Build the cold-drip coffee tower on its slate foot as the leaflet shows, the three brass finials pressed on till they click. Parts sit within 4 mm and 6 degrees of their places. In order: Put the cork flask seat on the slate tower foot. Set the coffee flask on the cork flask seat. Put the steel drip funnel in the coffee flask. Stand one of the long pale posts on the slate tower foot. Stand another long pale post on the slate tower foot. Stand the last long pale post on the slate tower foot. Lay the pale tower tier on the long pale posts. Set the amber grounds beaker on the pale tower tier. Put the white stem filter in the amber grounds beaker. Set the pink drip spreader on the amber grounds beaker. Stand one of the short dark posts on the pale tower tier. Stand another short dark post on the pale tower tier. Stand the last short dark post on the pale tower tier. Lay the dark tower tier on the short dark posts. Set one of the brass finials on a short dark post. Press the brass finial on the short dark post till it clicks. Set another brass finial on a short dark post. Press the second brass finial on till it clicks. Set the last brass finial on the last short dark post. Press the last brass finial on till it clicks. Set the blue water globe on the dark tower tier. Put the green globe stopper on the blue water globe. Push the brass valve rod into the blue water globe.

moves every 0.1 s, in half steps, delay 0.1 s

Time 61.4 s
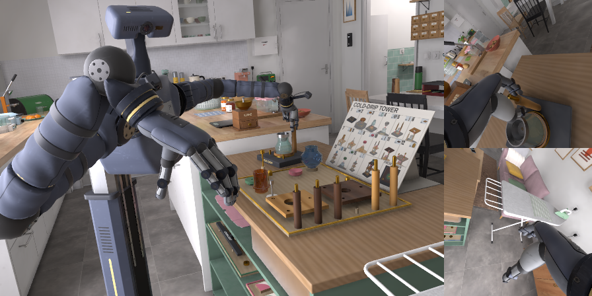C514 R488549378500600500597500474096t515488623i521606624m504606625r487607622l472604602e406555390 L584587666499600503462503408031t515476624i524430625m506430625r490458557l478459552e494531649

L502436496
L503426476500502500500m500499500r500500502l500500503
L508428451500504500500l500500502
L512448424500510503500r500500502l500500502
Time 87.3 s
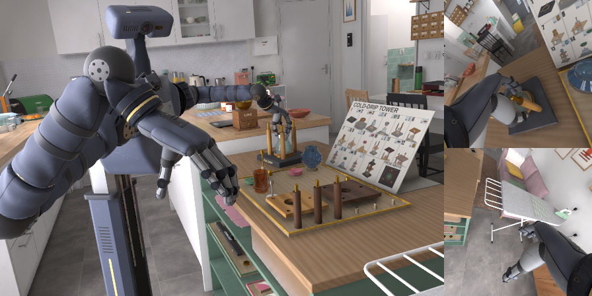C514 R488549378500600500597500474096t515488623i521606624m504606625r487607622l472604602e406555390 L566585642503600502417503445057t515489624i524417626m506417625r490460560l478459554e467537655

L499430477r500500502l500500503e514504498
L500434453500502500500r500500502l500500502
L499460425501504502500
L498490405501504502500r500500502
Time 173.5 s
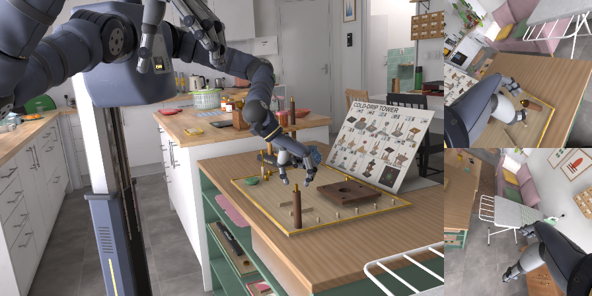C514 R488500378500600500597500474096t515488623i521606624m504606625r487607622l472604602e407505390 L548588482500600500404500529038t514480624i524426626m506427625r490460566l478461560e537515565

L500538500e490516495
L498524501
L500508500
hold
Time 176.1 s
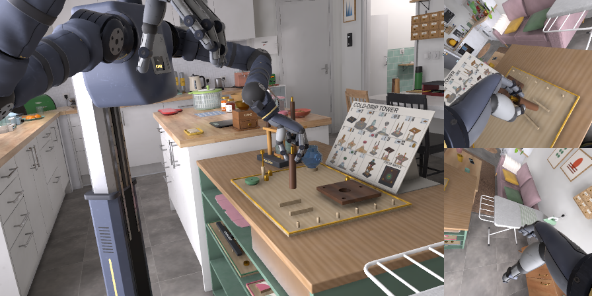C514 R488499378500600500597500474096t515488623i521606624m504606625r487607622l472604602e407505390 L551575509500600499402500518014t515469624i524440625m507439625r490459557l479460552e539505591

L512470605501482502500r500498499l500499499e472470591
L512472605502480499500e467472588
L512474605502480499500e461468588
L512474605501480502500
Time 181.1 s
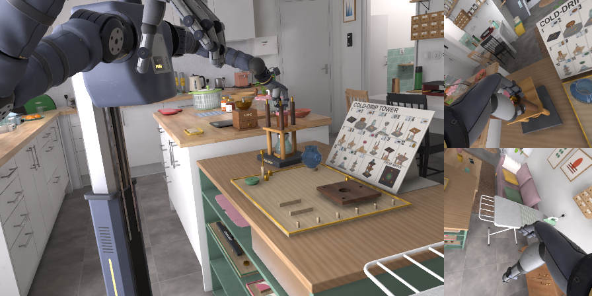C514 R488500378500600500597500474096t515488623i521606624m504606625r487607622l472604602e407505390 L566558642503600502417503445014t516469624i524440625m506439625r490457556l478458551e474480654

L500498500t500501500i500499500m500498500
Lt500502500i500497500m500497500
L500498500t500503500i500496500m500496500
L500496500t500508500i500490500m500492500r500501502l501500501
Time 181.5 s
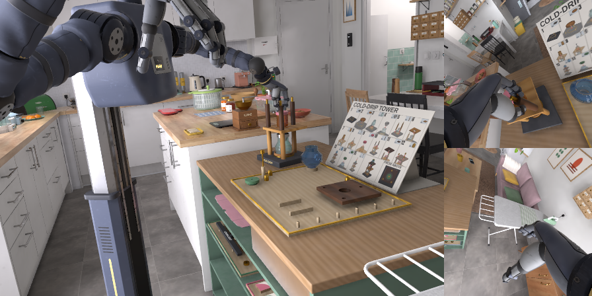C514 R488500378500600500597500474096t515488623i521606624m504606625r487607622l472604602e407505390 L566558642503600502417503445019t516471624i524438626m506437625r490457556l477459551e474480655

L500486500t500516500i500483500m500484500r500504504l501501505
L500474500t500523500i500477499m500478500r500501505l501501504
L500454500t500520500i500480499m500480500r500501503l501502504
L500440494r500499504l501501504
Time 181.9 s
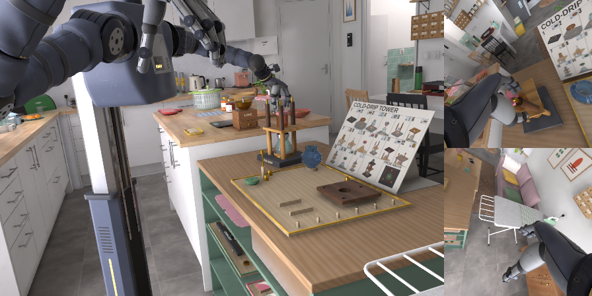C514 R488500378500600500597500474096t515488623i521606624m504606625r487607622l472604602e407505390 L566554642503600502417503444059t515490624i524417626m506417625r490459560l478460555e473480655

L511448467l501501504
L525468437500502500500m500498500r500499503l500500503
L536498415500504500500r500500502
L539524407500506500500
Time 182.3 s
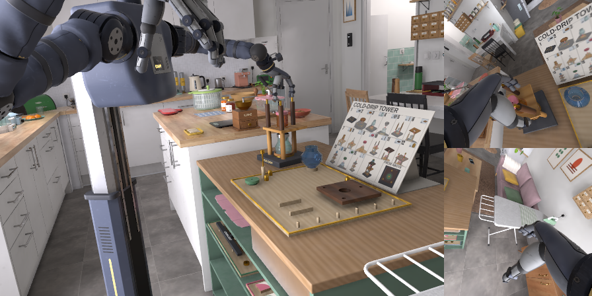C514 R487499378500600500597500474096t515488623i521606624m504606625r487607622l472604602e407505390 L570545633503600502416504445075t515499624i524409625m506409625r490458564l479461559e475480654

L538538405500506503500r500501501
L535540408498506501500r500501501
L533542409500508500500
L533544409500508500500e583512462
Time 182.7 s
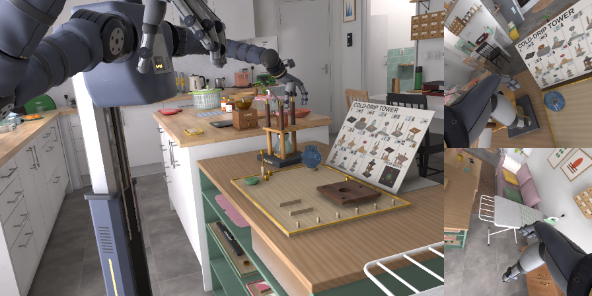C514 R488500378500600500597500474096t515488623i521606624m504606625r487607622l472604602e407505390 L578553612502600501414502449075t515499624i524409625m506408625r490460565l478461559e492483650

L533546409500508500500e581516453
L536544409500508500500e577522448
L532552410498508501500e573526444
L533548412498510501500e567528440
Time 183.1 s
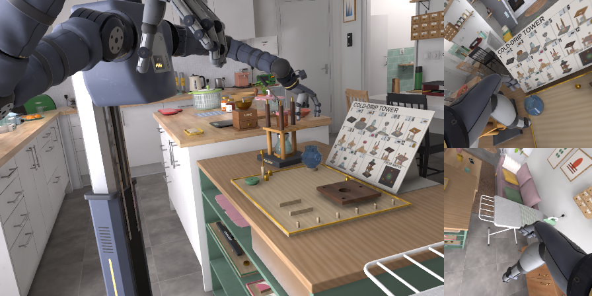C514 R488500378500600500597500474096t515488623i521606624m504606625r487607622l472604602e407505390 L585563592501600501411502455075t515499624i524409625m506408625r490460566l478461559e510487640

L533546412500510500500e562530437
L533548412500510500500e560528431
L533550412500508500500
L533550412500508500500
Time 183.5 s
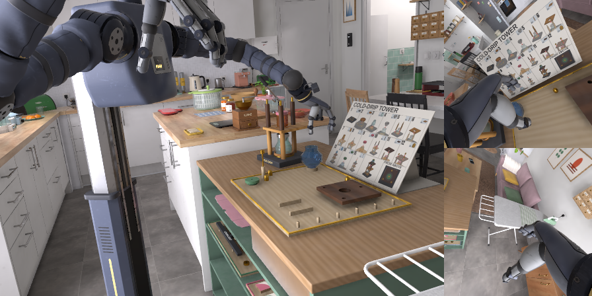C514 R488499378500600500597500474096t515488623i521606624m504606625r487607622l472604602e407505390 L593574573501600501408501461075t515499624i524409625m506408625r490460566l478461559e524493626

L531552413499508498500
L533552415499508498500
L533552415498508501500e533534412
L533554415498508501500e526534407
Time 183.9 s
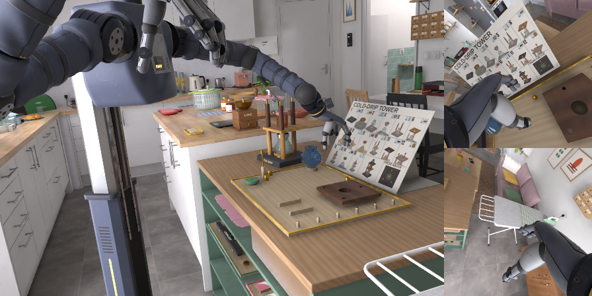C514 R488500378500600500597500474096t515488623i521606624m504606625r487607622l472604602e407505390 L600585554500600500406500467075t515499624i524409625m506408625r490460566l478461559e533502609

L533556418499508498500e518538406
L528558421
L525552434502504499500
L520546449
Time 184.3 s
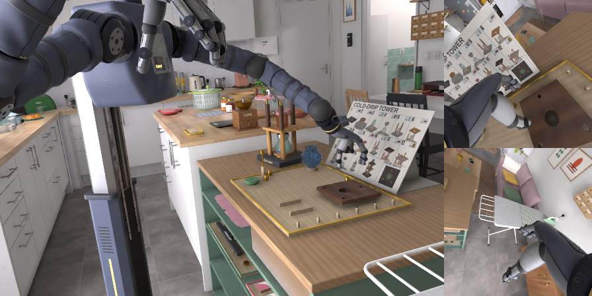C514 R488500378500600500597500474096t515488623i521606624m504606625r487607622l472604602e407505390 L607598537500600500404500471075t515499624i524409625m506408625r490460566l478461559e538510588

L511536470499502498500
L506526485
L503514497
hold
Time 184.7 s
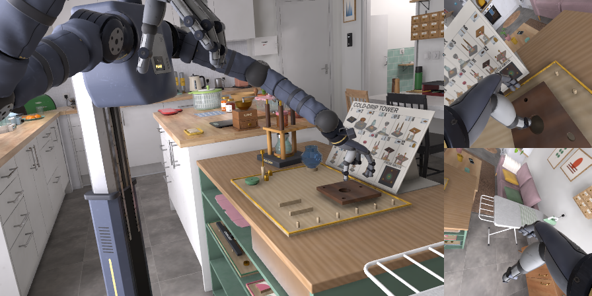C514 R488500378500600500597500474096t515488623i521606624m504606625r487607622l472604602e407505390 L609605530500600500404500473075t515499624i524409625m506408625r490460566l478461559e537516575

hold
hold
L500500500
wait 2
L500506500
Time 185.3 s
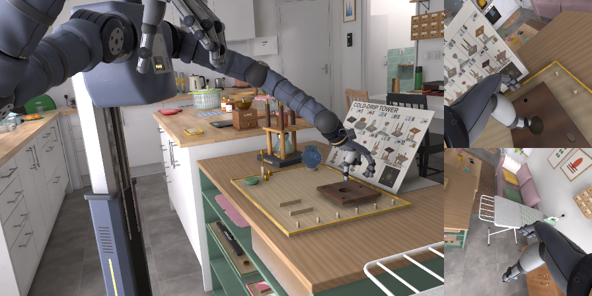C514 R488500378500600500597500474096t515488623i521606624m504606625r487607622l472604602e407505390 L610605531500600500404500473075t515499624i524409625m506408625r490460566l478461559e536517574

L500512500
L500524500
L500534500
L500538500503498500500
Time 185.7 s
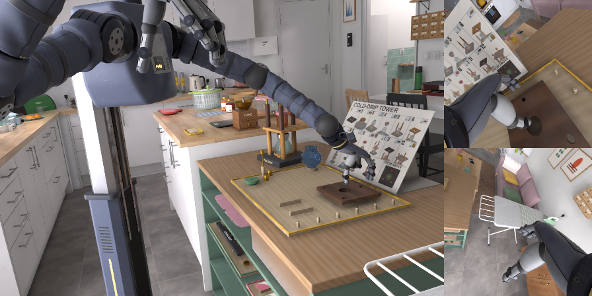C514 R488500378500600500597500474096t515488623i521606624m504606625r487607622l472604602e407505390 L610609531500600500404500473075t515499624i524409625m506408625r490460566l478461559e536518573

L500536500
L500528500500500500500
L500516500
L498508501
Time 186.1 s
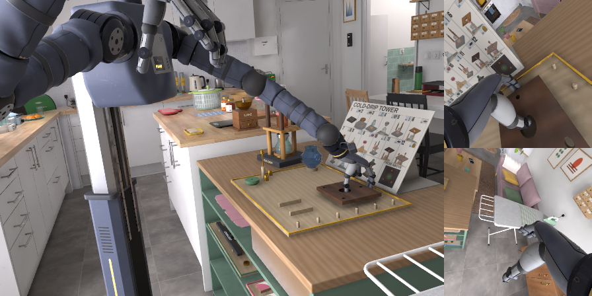C514 R488500378500600500597500474096t515488623i521606624m504606625r487607622l472604602e407505390 L610616531500600501404500472075t515499624i524409625m506408625r490460566l478461559e532523566

hold
hold
hold
Lt500495500i499506500m500504500
Lt500494500i499507500m500505500
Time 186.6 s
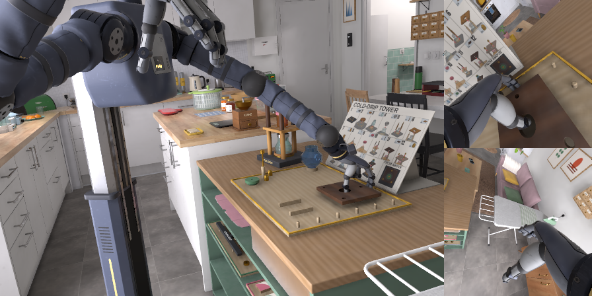C514 R488500378500600500597500474096t515488623i521606624m504606625r487607622l472604602e407505390 L609616531500600500404500472075t515499624i524409625m506408625r490460566l478461559e532524565

Lt500494500i500507500m500505500
Lt500495500i500506500m500505500
Lt499495500i500501500m500505500
Lt499500500m500505500
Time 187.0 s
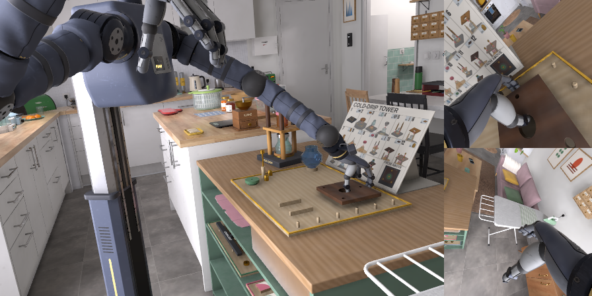C514 R488500378500600500597500474096t515488623i521606624m504606625r487607622l472604602e407505390 L610616531500600500404500472062t516493624i524416625m506415625r490460566l478461559e532524565

Lt500497500i500502500m500501500
Lt500491500i500506500m500503499r500500499l501500499
Lt501484499i500508500m500506499r500500497l501500497
Lt501482499i499509500m500508499
L500498500i499509500m500508499r500500497l501500497
L502488499r500500497l501500498
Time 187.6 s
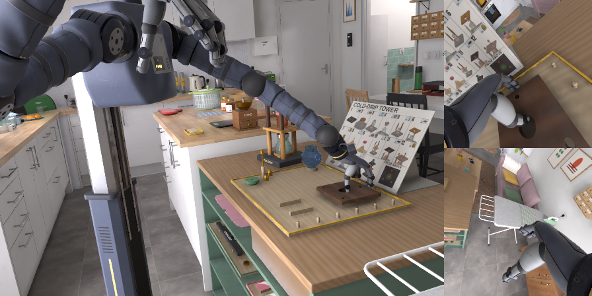C514 R488500378500600500597500474096t515488623i521606624m504606625r487607622l472604602e407505390 L609616531500600500404500472060t515491624i524416625m506416625r490460563l479461557e532524565

L501474502l501499498
L499454508r500500497l500500498e523464546
L495438522
L492426541t501483498r500499497l500500498
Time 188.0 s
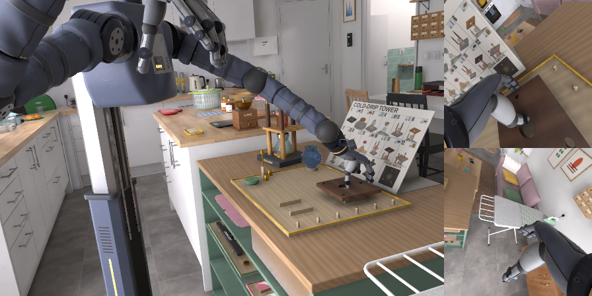C514 R488500378500600500597500474096t515488623i521606624m504606625r487607622l472604602e407505390 L610611531500600501404500472060t515491624i524417625m506416625r490460560l479460554e535520570

L488420557500498500500
L486422570
L485426578498498501500m500508499r499499499l500499499e499448595
L484430584500498503500e491448591
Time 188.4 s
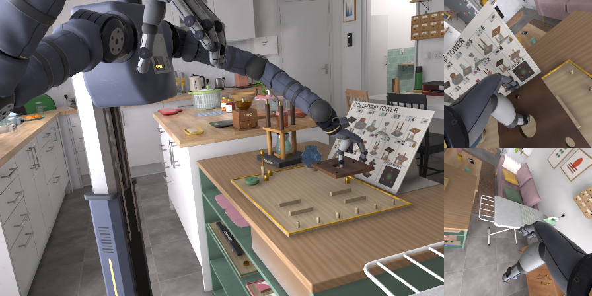C514 R488500378500600500597500474096t515488623i521606624m504606625r487607622l472604602e407505390 L607595542501600501404501471060t516491624i524416625m506416625r490459557l479460552e537509591

L483434585500496503500e481452589
L481438586r500499499l500499499e474458584
L483440588500496500500e467458582
L481442589500496500500
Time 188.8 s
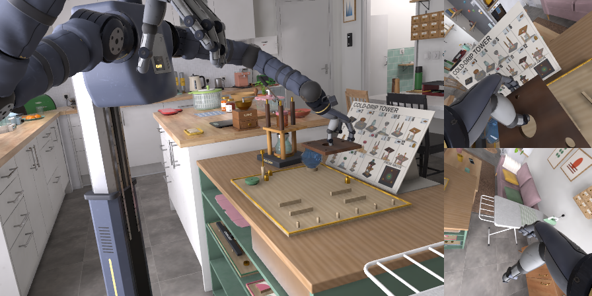C514 R488500378500600500597500474096t515488623i521606624m504606625r487607622l472604602e407505390 L604581560501600500405501469060t516491624i524416625m506416625r490458557l478459552e533499610

L480444591500496503500
L482446591500496503500
L482446591500496500500
L481448589500496500500
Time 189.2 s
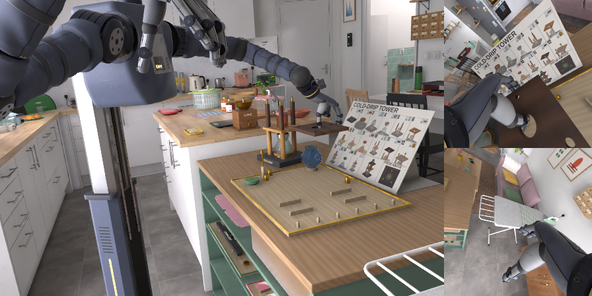C514 R488500378500600500597500474096t515488623i521606624m504606625r487607622l472604602e407505390 L599569580501600500406501466060t516491624i524416625m506416625r490458556l478459551e524492627

L482448591500496500500
L481450592498496501500e445468549
L481452592500496503500e439476546
L481452592501496502500e441482542
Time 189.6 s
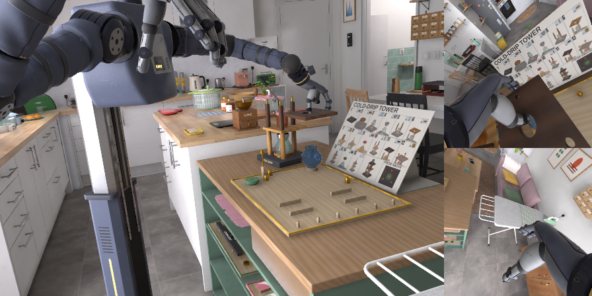C514 R488500378500600500597500474096t515488623i521606624m504606625r487607622l472604602e407505390 L595558600501600500407501463060t516491624i524416625m506416625r490458556l478459551e511485639

L481454595501496502500
L481454595500496500500
L481456595500496500500
L481458595500496500500
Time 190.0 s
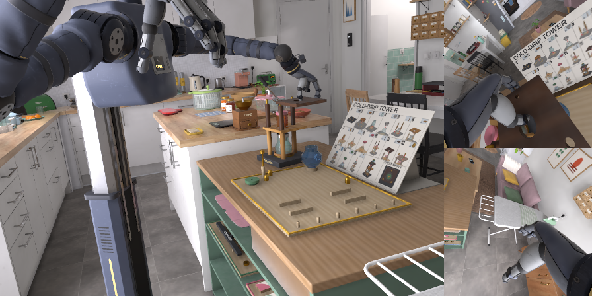C514 R488500378500600500597500474096t515488623i521606624m504606625r487607622l472604602e407505390 L591548620501600501408501461060t516491624i524416625m506416625r490458556l478459551e498482647

L479460596500496500500
L480464598
L482472599498496501500
L480484601
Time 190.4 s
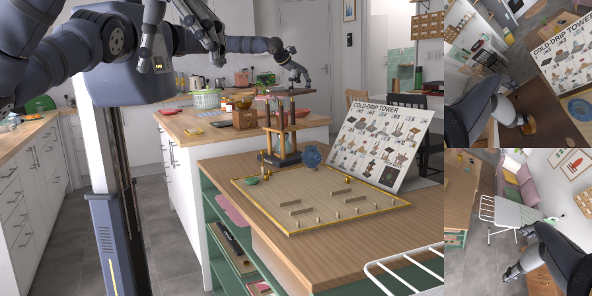C514 R488500378500600500597500474096t515488623i521606624m504606625r487607622l472604602e407505390 L587539641501600500409501458060t516491624i524416625m506416625r490458556l478459551e486481652

L479496596
L484518577
L488534554502498499500
L495536528
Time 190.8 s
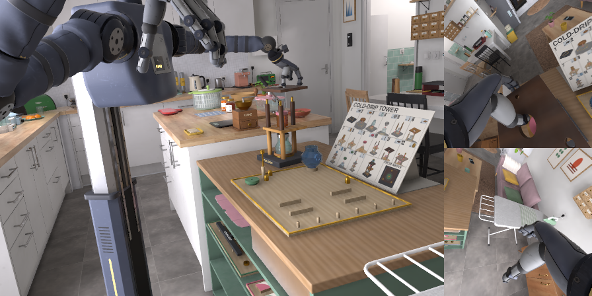C514 R488499378500600500597500474096t515488623i521606624m504606625r487607622l472604602e407505390 L582539661500600500410500457060t516491624i524416625m506416625r490458556l478459551e480481653

L498528510
L499516498
hold
hold
